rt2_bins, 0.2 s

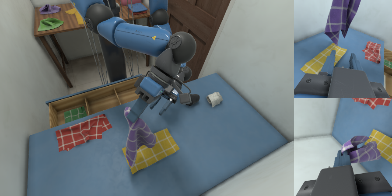R 655 -112 1079, 21 -68 -70, -49 55 -68, 2. L 564 25 904, 44 -85 -27, -89 -46 0, 41. Base. Camera 860 -170 1444, -55 27 -79, 41 91 2

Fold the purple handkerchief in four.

0 130 136 128 129 128 128 241 128 128 128 128 128 128 144 128 128 128
